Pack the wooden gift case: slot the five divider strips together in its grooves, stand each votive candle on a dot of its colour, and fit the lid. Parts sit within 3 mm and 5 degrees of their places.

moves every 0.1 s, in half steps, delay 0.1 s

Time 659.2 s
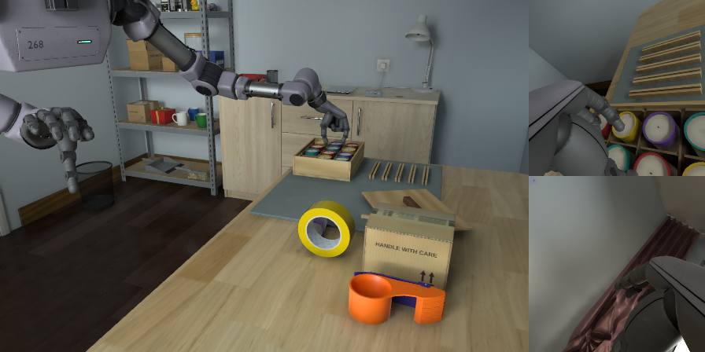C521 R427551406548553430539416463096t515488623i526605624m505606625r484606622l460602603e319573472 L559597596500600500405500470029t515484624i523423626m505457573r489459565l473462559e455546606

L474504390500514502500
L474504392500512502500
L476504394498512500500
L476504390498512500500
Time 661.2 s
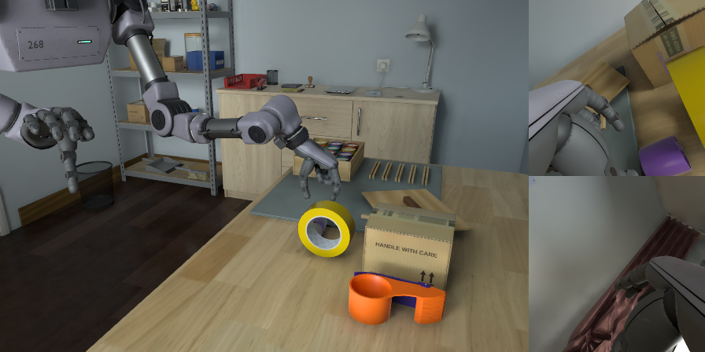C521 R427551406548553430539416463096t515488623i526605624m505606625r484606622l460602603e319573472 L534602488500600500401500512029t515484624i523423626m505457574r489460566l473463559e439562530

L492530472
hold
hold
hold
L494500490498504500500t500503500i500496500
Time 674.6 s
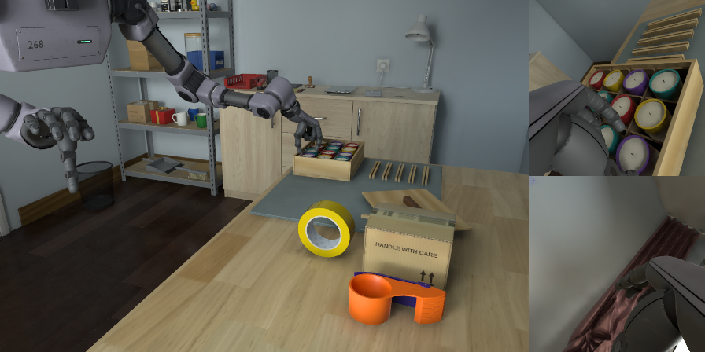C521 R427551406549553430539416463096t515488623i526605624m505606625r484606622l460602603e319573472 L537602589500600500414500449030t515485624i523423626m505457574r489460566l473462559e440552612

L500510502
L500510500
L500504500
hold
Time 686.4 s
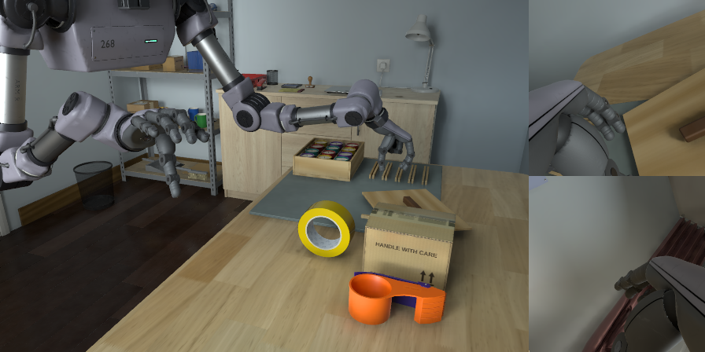C521 R470551399549553431539416463096t515488623i526605624m505606625r484606622l460602603e362573465 L591598529500600500402500478050t515490625i523426626m505425625r489460566l473462559e493563551

L526526400498516500500t500490500m500502500
L520538422500510498500t500498499i500504499m500503499
L514546446500506498500t501493499i500506499m500505499r500500498l500500498
L506536476t500498500i500501500m500501500r500500501l500500501
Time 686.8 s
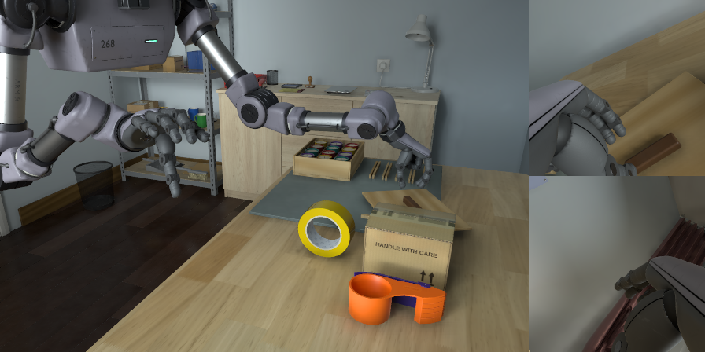C521 R470551399549553431539416463096t515488623i526605624m505606625r484606622l460602603e362573465 L597603508500600500400500490032t515478625i522431626m505431625r489460566l473462559e497557535

L502516494t500497500i500501500r500500501l500500501
Li500497500m500498500l500500501
Li500498500
L500502502m500499500
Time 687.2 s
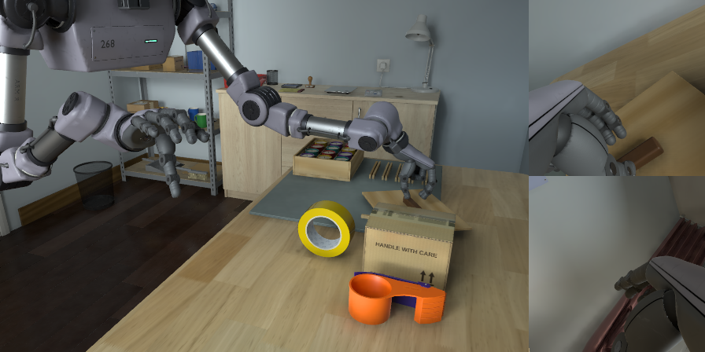C521 R470551399549553431539416463096t515488623i526605624m505606625r484606622l460602603e362573465 L598608502500600500400500492027t515475624i522434625m505433625r489460566l473463560e498555532

L496512504
L492524504
L492532502
L496530500
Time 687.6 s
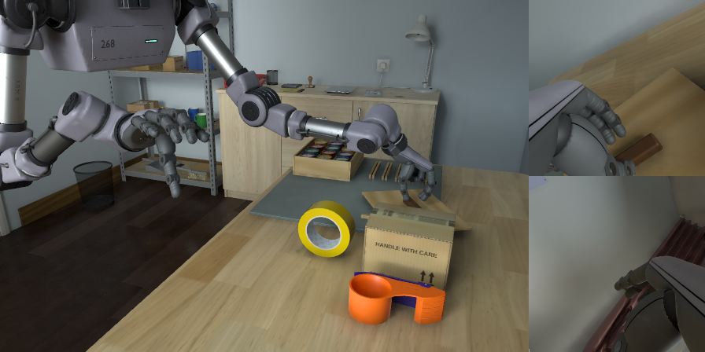C521 R470551399549553431539416463096t515488623i526605624m505606625r484606622l460602603e362573465 L597611503500600500400500492028t515475624i522432625m505432625r489460566l473463560e497556533

L500518500
hold
hold
hold
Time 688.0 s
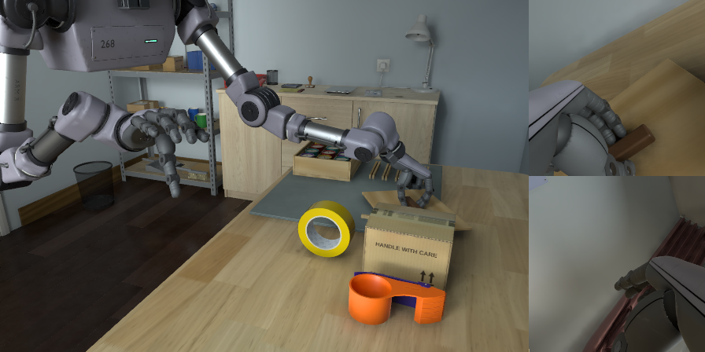C521 R470551399549553431539416463096t515488623i526605624m505606625r484606622l460602603e362573465 L597615503500600500400500492028t515475624i522432625m505432625r489460566l473463560e497556532

Lt500497500i500503500m500503500
Lt500496500i500504500m500504500
Li500504500m500504500
Lt500497500i500504500m500504500
Lt500497500i500504500m500504500
Lt500497500i500504500m500504500
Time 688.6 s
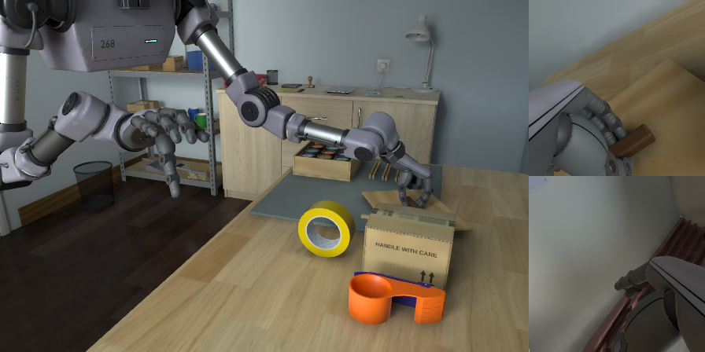C521 R470551399549553431539416463096t515488623i526605624m505606625r484606622l460602603e362573465 L597615503500600500400500492020t515471624i522436625m505436625r489460566l473463560e497556532

Lt500497500i500504500m500505500
Lt500497499i500502499m500502499
Lt501486496i500506498m500506497r500500498l500500498
Lt502475491i499511496m500510495r500500497
L500484500t503473489i499513495m500512494l500500497
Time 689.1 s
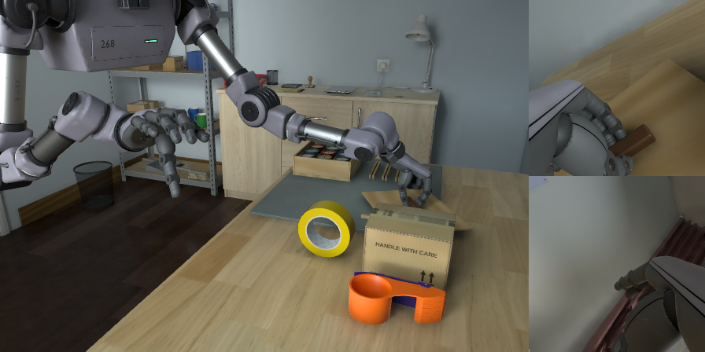C521 R470551399549553431540416463096t515488623i526605624m505606625r484606622l460602603e362573465 L596615503500600500400500492014t515468624i522440625m505440625r489460565l473462559e497556532

L500452500t503473489i499514495m500513494r500500497
L500422506500502500500r500500497l500500498
L498404514500506500500l500500498
L488416538500516500500r500500497l500500498
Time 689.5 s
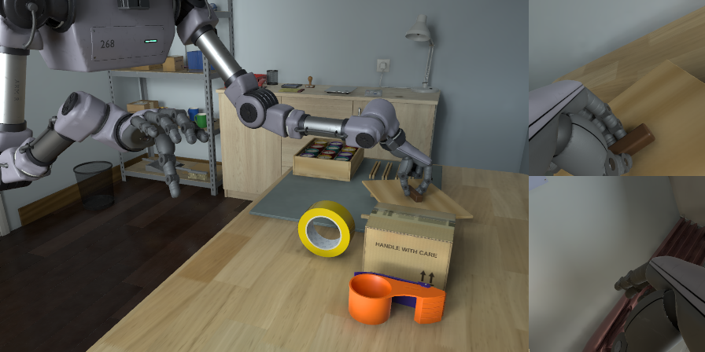C521 R470551399549553431540416463096t515488623i526605624m505606625r484606622l460602603e362573465 L596605504500600500400500493012t515467624i522440625m505440625r489460561l473462556e496557534

L474446572500528502500
L462476598500538502500r500499497l500499498
L458484606500544500500
L460486604500544500500
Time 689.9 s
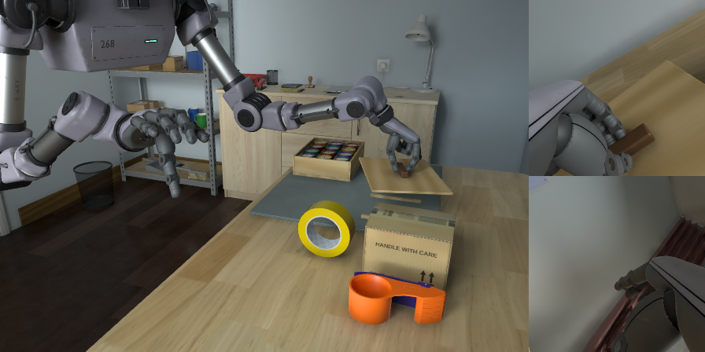C521 R470551399549553431540416463096t515488623i526605624m505606625r484606622l460602603e362573465 L590595519500600500401500513012t515467624i522440625m505440625r488459558l473462553e493563549

L460486602500544500500r500499498l500499498
L464490594500540502500
L470498576500534502500
L482502548498522502500
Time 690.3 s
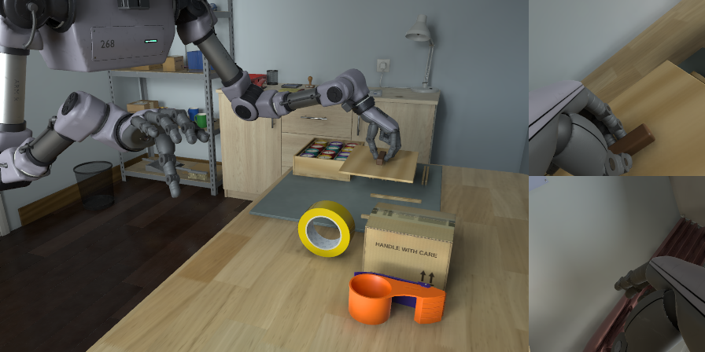C521 R470551400549553431540416463096t515488623i526605624m505606625r484606622l460602603e362573465 L583593538500600500409500541012t515467624i522440625m505440625r488458556l472461551e489562581

L492502520498510500500
L498500506
hold
hold
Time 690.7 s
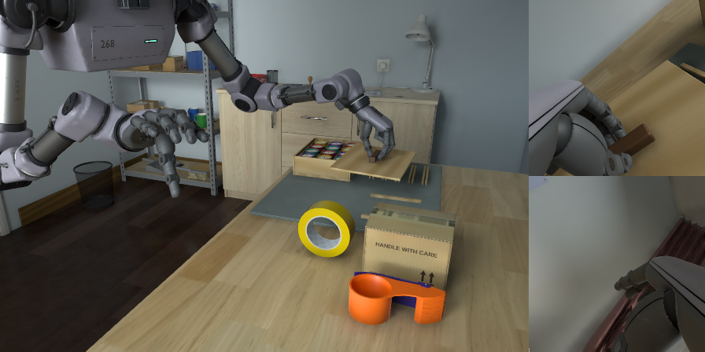C521 R470551399549553431540416463096t515488623i526605624m505606625r484606622l460602603e362573465 L581594542500600500412500547012t515467624i522440625m505440625r488458556l472461551e488557593

B500500505
B500500517
B499500535
B499500553
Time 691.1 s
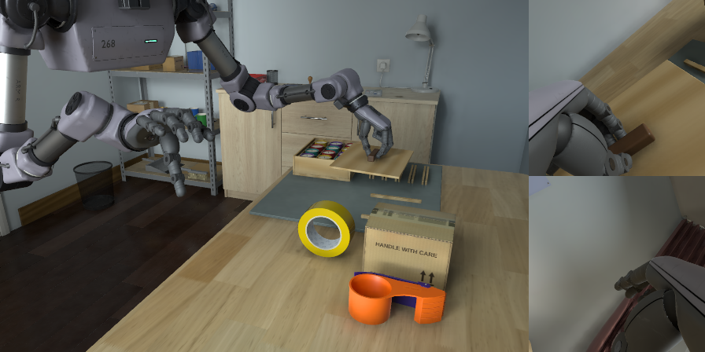C521 R474551401551553432541416465096t515488623i526605624m505606625r484606622l460602603e363573464 L580594547500600500410500545012t515467624i522440625m505440625r488458556l472461551e487557594

B499499563
B499499568
B499500563
B500500554
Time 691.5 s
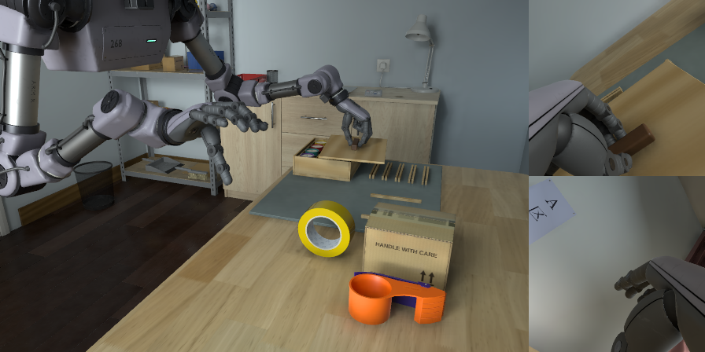C521 R490551413561553441546416471096t515488623i526605624m505606625r484606622l460602603e372573458 L573594574500600500405500530012t515467624i522440625m505440625r488458556l472461551e473557607

B500500541
B500500521
hold
hold
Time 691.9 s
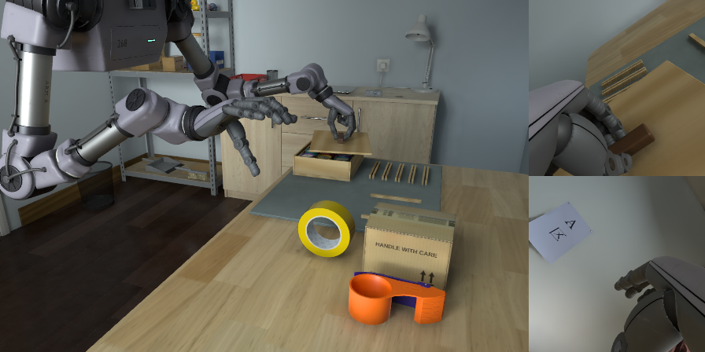C521 R502551424567553449549416477096t515488623i526605624m505606625r484606622l460602603e379573454 L565594594500600500402500518012t515467624i522440625m505440625r488458556l472461551e461557614

Lt504475490r500499500l500499499
hold
hold
L486508517500516500500
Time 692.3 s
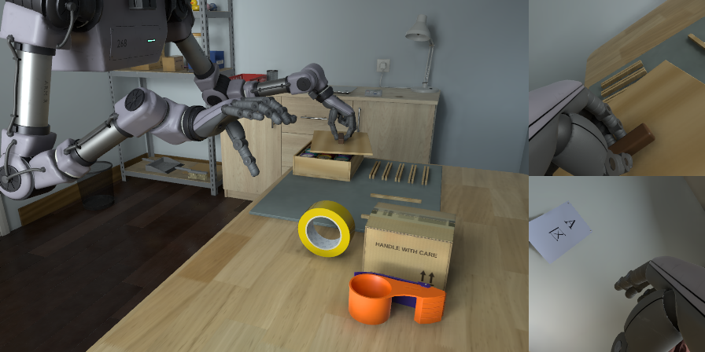C521 R502551424567553449549416477096t515488623i526605624m505606625r484606622l460602603e379573454 L565594593500600500402500519012t516467624i522440625m505440625r488457556l472460550e462557614

L473518531500530500500
L465522544500530500500
L468518540500522500500
L482512524500512500500
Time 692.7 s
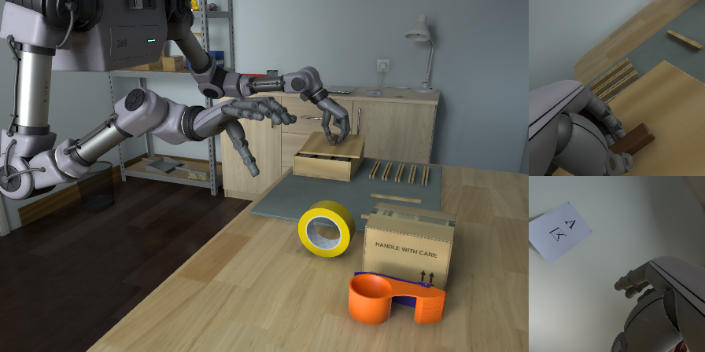C521 R502551424567553449549416477096t515488623i526605624m505606625r484606622l460602603e379573454 L560597600500600500406500535012t516467624i522440625m505440625r488457556l472460550e458552623

L493504508
hold
hold
hold
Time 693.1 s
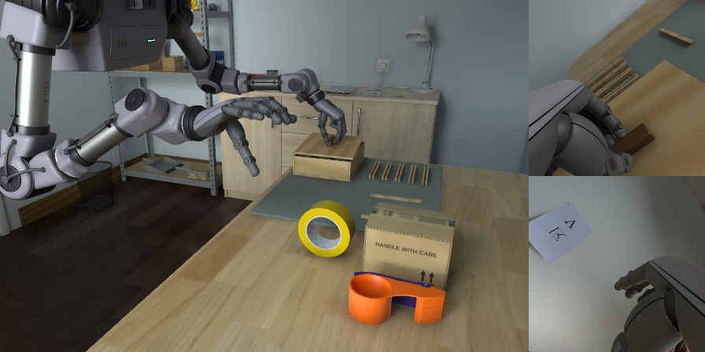C521 R502551424567553449549416477096t515488623i526605624m505606625r484606622l460602603e379573454 L558599602500600500408500538012t516467624i522440625m505440625r488457556l472460550e456548628

L501504503498504499500
L501510503494508498500
L501510503496508499500
L499506502
L500504500
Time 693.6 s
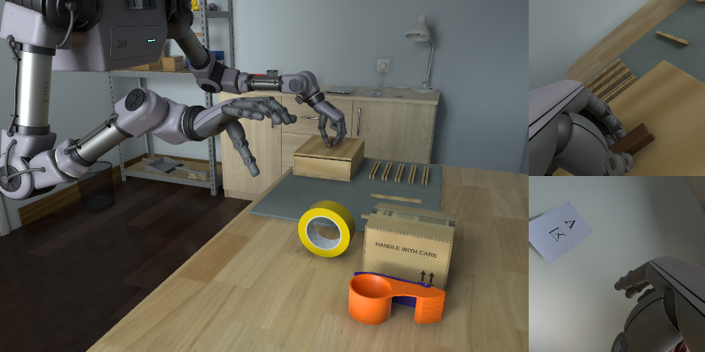C521 R502551424567553449549416477096t515488623i526605624m505606625r484606622l460602603e379573454 L558600602501600498409502542012t516467624i522440625m505440625r488457556l472460550e456547628

L500506500
hold
hold
hold
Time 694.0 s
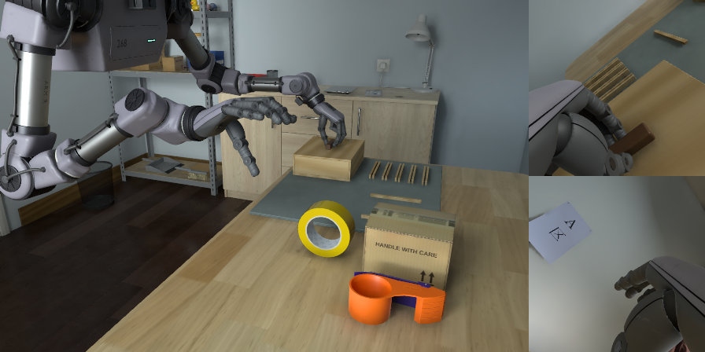C521 R502551424567553449549416477096t515488623i526605624m505606625r484606622l460602603e379573454 L558601602501600498409502542012t516467624i522440625m505440625r488457556l472460550e456548627

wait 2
L500500500t501487496i499508498m500506498
Lt500501500i500501500m500501500
Li500499500m500499500
hold
Lt500500499i500499500m500499500
Li500499500m500499500
Lt500504500i501495500m500495500
Lt500505501m500494500r500502504l500501504
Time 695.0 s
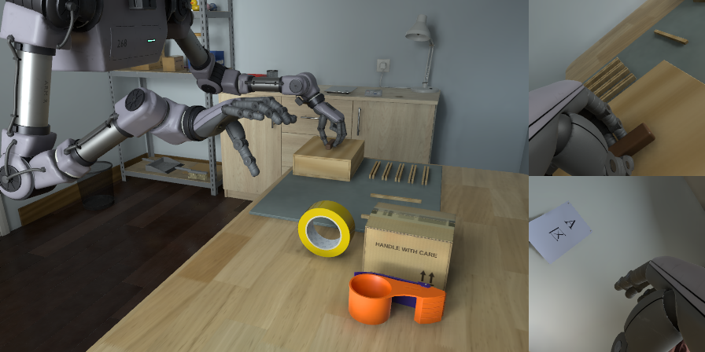C521 R502551424567553449549416477096t515488623i526605624m505606625r484606622l460602603e379573454 L558601602501600498409502542017t516470624i522438626m505438625r488457556l472460550e456548627

Lr500503506l501503505
Lt499501500m500498500r500503507l501502506
L500486500r500501506l500501505
L500458500l500500504
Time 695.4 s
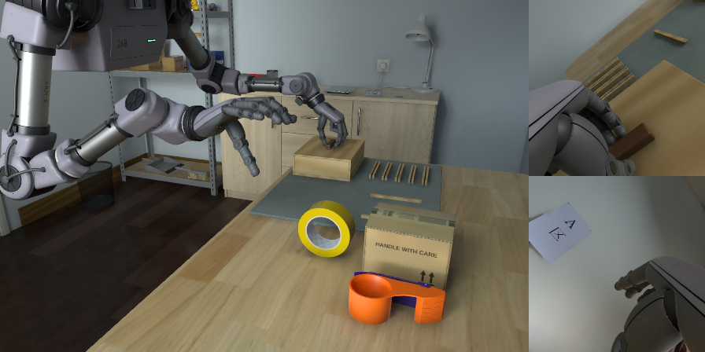C521 R502551424567553449549416477096t515488623i526605624m505606625r484606622l460602603e379573454 L558601602501600498409502542026t516474624i522433626m505433625r489460562l473462555e456548627

L492430493
L477418480r500500501
L466426468
L465440466
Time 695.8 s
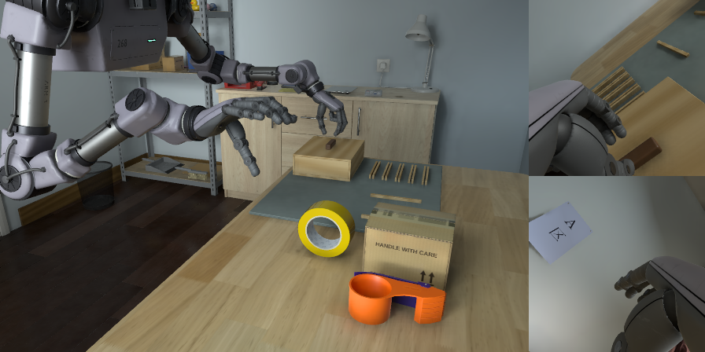C521 R502551424567553449549416477096t515488623i526605624m505606625r484606622l460602603e379573454 L556589600501600498409502542026t515473624i522433626m505433625r489460565l473462559e456539636

L475458473498500499500
L489482488
hold
hold
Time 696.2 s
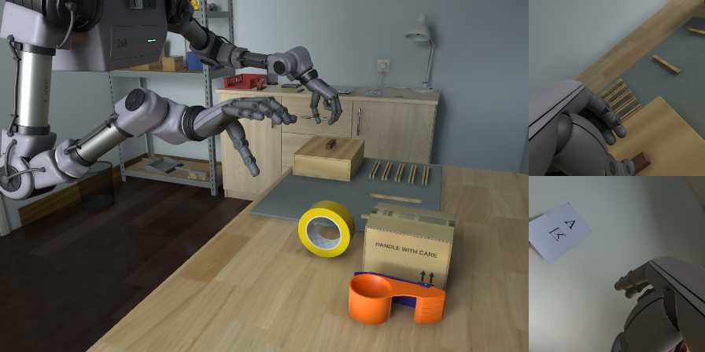C521 R502551424567553449549416477096t515488623i526605624m505606625r484606622l460602603e379573454 L551580595502600498409502542026t515473624i522433626m505433625r489460566l473462559e455526643

L500500500
hold
hold
hold
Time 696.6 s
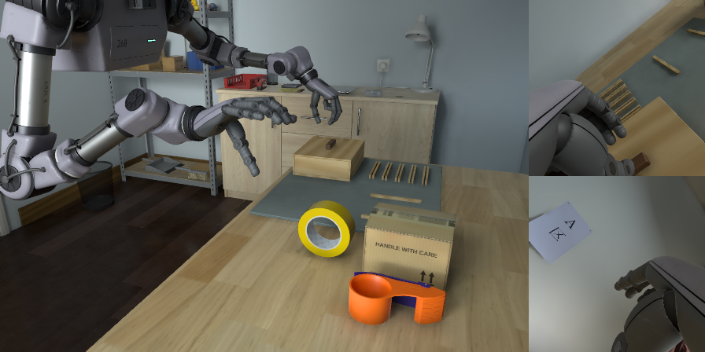C521 R502551424567553449549416477096t515488623i526605624m505606625r484606622l460602603e379573454 L551580595501600498409502542026t515473624i522433626m505433625r489460566l473462559e455526643

hold
hold
hold
hold
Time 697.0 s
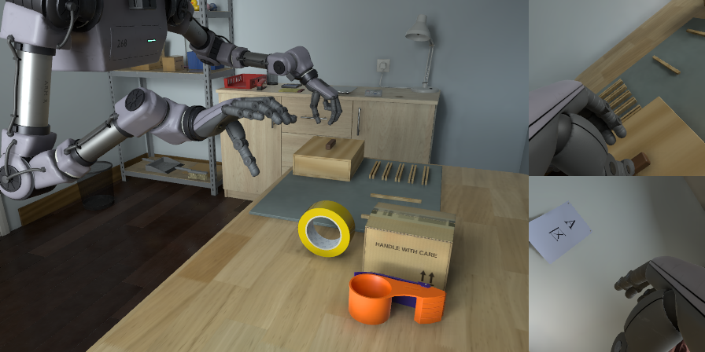C521 R502551424567553449549416477096t515488623i526605624m505606625r484606622l460602603e379573454 L551580595501600498409502542026t515473624i522433626m505433625r489460566l473462559e455526643

hold
hold
hold
hold
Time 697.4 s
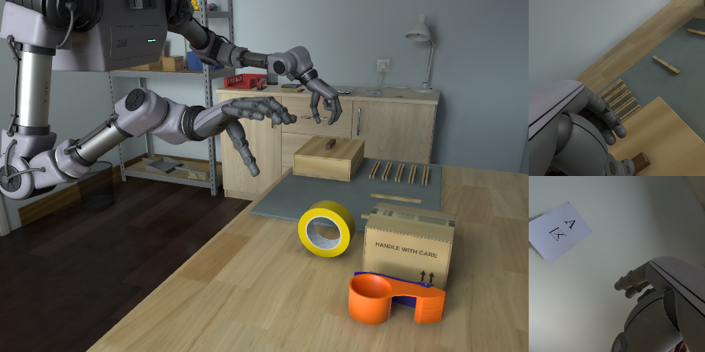C521 R502551424567553449549416477096t515488623i526605624m505606625r484606622l460602603e379573454 L551580595501600498409502542026t515473624i522433626m505433625r489460566l473462559e455526643

done
